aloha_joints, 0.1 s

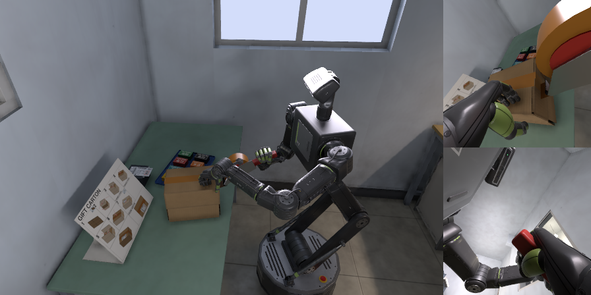R joints -4 17 -36 123 -23 38 66, 276 53 334, 15 97 19, 13 -21 97, 0, tips 18 60 99, 20 37 75, 4 33 74, -9 28 73, -19 28 72. L joints 77 29 -75 85 85 -59 -13, 544 24 207, 3 -3 -100, -42 91 -4, 48, tips 15 -15 124, 21 -76 125, 4 -79 125, -13 -80 122, -28 -82 109. Torso joints 426. Base. Camera 696 1101 1177, -15 -81 -57, -98 19 -1
[1.338, 0.502, -1.301, 1.487, 1.481, -1.033, -0.225, 0.50, 0.015, -0.015, 0.124, 0.021, -0.076, 0.125, 0.004, -0.079, 0.125, -0.013, -0.080, 0.122, -0.028, -0.082, 0.109, -0.077, 0.295, -0.624, 2.145, -0.401, 0.671, 1.150, 0.00, 0.018, 0.060, 0.099, 0.020, 0.037, 0.075, 0.004, 0.033, 0.074, -0.009, 0.028, 0.073, -0.019, 0.028, 0.072, 0.426, 0.000, 0.000, 0.000]

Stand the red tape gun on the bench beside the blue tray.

[1.332, 0.493, -1.316, 1.473, 1.482, -1.047, -0.232, 0.51, 0.015, -0.015, 0.124, 0.021, -0.082, 0.125, 0.005, -0.076, 0.126, -0.013, -0.080, 0.122, -0.028, -0.082, 0.109, -0.004, 0.315, -0.648, 2.286, -0.380, 0.408, 1.255, 0.00, 0.022, 0.078, 0.077, 0.020, 0.037, 0.071, 0.004, 0.033, 0.072, -0.009, 0.028, 0.071, -0.017, 0.029, 0.069, 0.426, 0.000, 0.000, 0.000]
